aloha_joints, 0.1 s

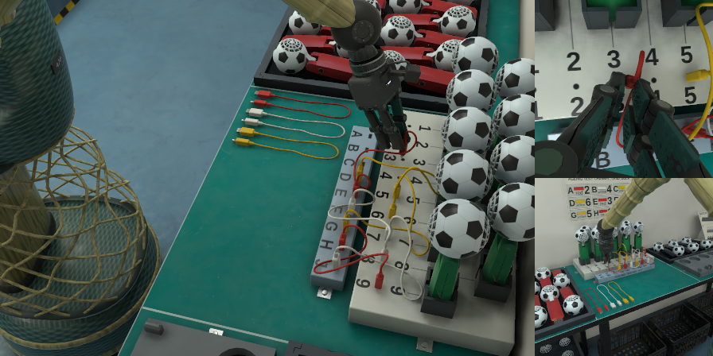R joints 137 -6 -1 86 -17 -33 49, 926 -215 100, 35 -22 -91, -53 -85 0, 11. Torso joints 518. Camera 799 -1070 889, -9 68 -73, 100 8 -5
[2.397, -0.108, -0.012, 1.498, -0.299, -0.576, 0.860, 0.10, 0.518]

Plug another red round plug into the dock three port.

[2.389, -0.137, -0.033, 1.481, -0.272, -0.601, 0.916, 0.00, 0.518]
